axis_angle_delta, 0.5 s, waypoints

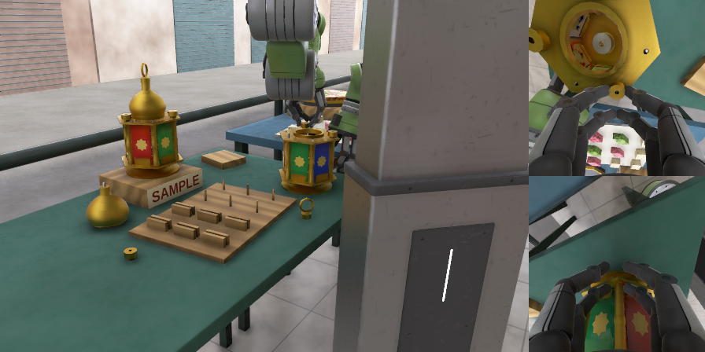R 393 -17 42, -13 35 -93, -93 -36 0, 17, tips 19 -17 147, 18 17 147, -18 17 146, -18 -16 147. L 435 48 163, 9 -7 -99, 57 82 -1, 17, tips 19 16 147, 18 -17 147, -18 -6 143, -18 6 143. Base. Camera -697 400 422, 92 -19 -34, -20 -98 0

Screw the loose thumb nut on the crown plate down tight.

right position: -0.2 -0.2 -0.6; rotation: -0.98 -0.04 0.18 0.5; thumb: 0.0 0.0 0.0; index: 0.0 0.0 0.0; middle: 0.0 0.5 0.3; ring: 0.0 0.0 0.0
left position: -1.5 -0.7 0.0; rotation: -0.01 -0.01 -1.00 60.7; gripper: 0.3; thumb: 0.0 -0.5 -0.2; index: 0.0 0.9 -0.3; middle: 0.0 -0.4 0.1; ring: 0.0 0.4 0.1
base: 0.0 0.0 0.0
